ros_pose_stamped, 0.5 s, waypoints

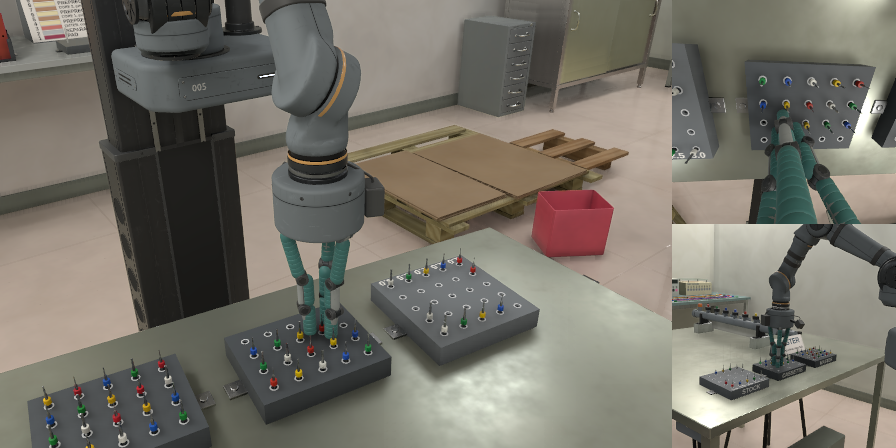R 595 -81 44, 0 0 -100, 61 -79 0, 15. Camera 1087 -406 484, -73 51 -46, 58 81 -1
pose: {position: {x: 0.5946, y: -0.0810, z: 0.0438}, orientation: {x: -0.946, y: -0.324, z: 0.001, w: 0.002}}
gripper: {position: 0.0150}

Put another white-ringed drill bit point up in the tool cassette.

pose: {position: {x: 0.5910, y: -0.0650, z: 0.0869}, orientation: {x: -0.946, y: -0.324, z: 0.001, w: 0.002}}
